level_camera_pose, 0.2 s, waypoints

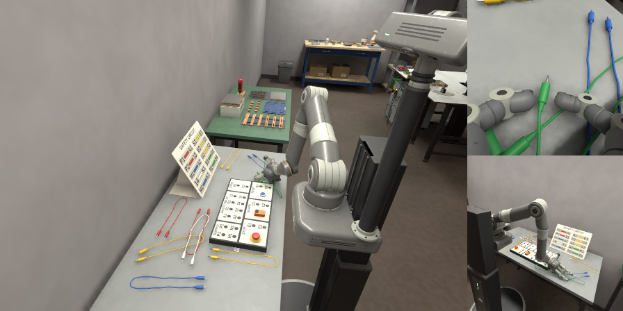R 187 973 1411, -45 61 65, 74 -15 66, 22, tips 0 -24 158, 30 125 157, 0 21 160, -30 125 157. Base. Camera 1844, 1 51 86, 100 -2 0
R547743603455561565574485566022t500500500i500500500m500500500r500500500 B500500500

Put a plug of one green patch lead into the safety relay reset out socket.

R547744603454561564573485567022
